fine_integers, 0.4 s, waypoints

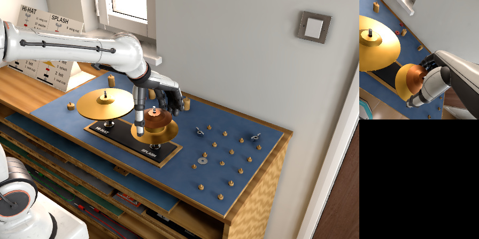R 501 -101 139, -8 -11 -99, 99 9 -9, 125, tips 21 -7 177, 30 140 178, 6 138 178, -18 139 173, -40 138 150. Base. Camera -180 -644 752, 68 45 -58, 56 -83 2
50055,-10053,13867,20979,23009,-2121,12547,2064,-746,17663,2959,14034,17773,583,13829,17764,-1756,13916,17303,-3978,13849,15032,0,0,0

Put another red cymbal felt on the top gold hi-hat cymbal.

50026,-10015,14786,20982,23009,-2123,12628,2164,-746,17663,2953,13998,17784,555,13967,17755,-1750,14069,17288,-3967,13980,15011,2,-14,-2
